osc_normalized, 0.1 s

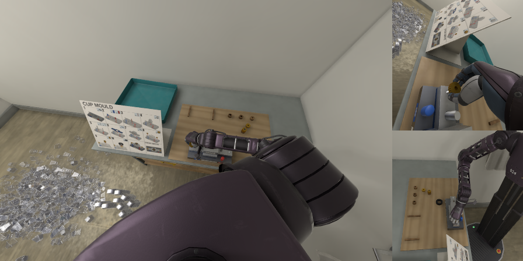R 354 -135 105, 1 0 -100, 92 40 0, 23, tips 12 21 104, 18 57 106, 3 56 105, -10 50 102, -23 52 92. Base. Head -28 62. Camera 107 -33 769, 42 -22 -88, -47 -88 0

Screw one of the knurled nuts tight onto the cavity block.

[-0.003, -0.003, -0.003, 0.014, -0.006, 0.000, 0.79, 0.000, 0.000, 0.000, 0.000, 0.000, 0.000, 0.000, 0.000, 0.000, 0.000, 0.000, 0.000, 0.000, 0.000, 0.000, 0.000, 0.000, 0.000, 0.000, 0.000]
